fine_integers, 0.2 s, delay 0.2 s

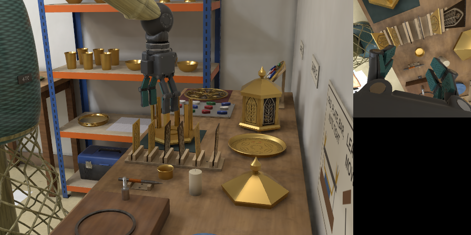R 689 -17 200, -1 -1 -100, 90 -44 0, 81. Base. Camera 1130 -951 502, -37 88 -31, 93 38 -2
68930,-1699,20021,26597,16668,-164,8150,0,0,0

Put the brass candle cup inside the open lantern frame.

70547,-3618,16410,23857,20401,-44,6863,12,0,0
